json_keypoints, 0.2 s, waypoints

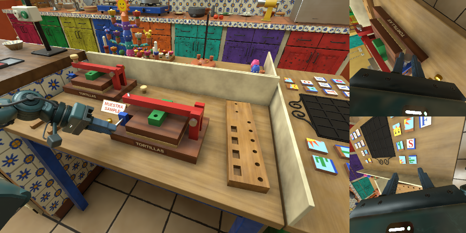R 447 -300 230, 51 -9 -85, -86 -8 -51, 52. L 410 358 69, 49 -62 -61, 1 70 -71, 21. Base. Head 20 38. Camera 111 29 425, 74 27 -61, 34 -94 0
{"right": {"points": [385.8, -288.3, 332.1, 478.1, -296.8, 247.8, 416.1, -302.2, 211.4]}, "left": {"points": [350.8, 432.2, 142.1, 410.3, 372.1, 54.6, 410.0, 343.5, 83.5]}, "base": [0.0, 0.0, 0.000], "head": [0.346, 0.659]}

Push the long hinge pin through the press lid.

{"left": {"points": [369.3, 432.5, 141.9, 429.2, 365.5, 61.7, 429.0, 351.0, 76.3]}, "base": [0.1, 0.2, 0.000], "head": [0.345, 0.659]}
